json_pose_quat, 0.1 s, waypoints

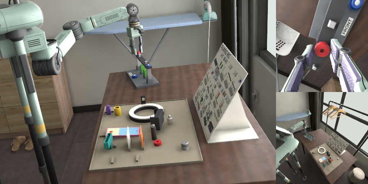R 811 187 915, 0 0 -100, -100 -7 0, 36. Base. Camera -131 -1684 1497, 41 83 -38, 87 -48 -11
{"arm": {"position": [0.811, 0.187, 0.915], "rotation": [0.000, -0.732, 0.681, 0.000], "gripper": 0.036}, "base": [0.000, 0.000, 0.000]}

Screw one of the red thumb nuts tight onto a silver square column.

{"arm": {"position": [0.810, 0.187, 0.915], "rotation": [0.000, -0.916, 0.402, 0.001]}}
